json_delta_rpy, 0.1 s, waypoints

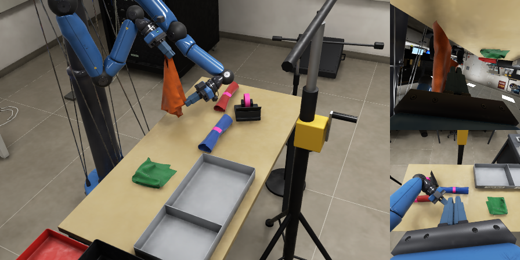R 429 -20 386, 70 -1 -71, 14 -98 14, 5. L 474 10 132, -57 -74 -34, 79 -61 0, 2. Base. Camera 1289 -1346 1165, -40 69 -60, 89 46 -6

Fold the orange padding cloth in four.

{"right": {"position": {"x": 1.0, "y": -1.8, "z": 0.0}, "rotation": {"roll": 0.1, "pitch": 0.1, "yaw": -0.3}, "grip": 0.00}, "left": {"position": {"x": 0.3, "y": 1.6, "z": 0.2}, "rotation": {"roll": -0.1, "pitch": -0.1, "yaw": 0.1}, "grip": 0.00}}
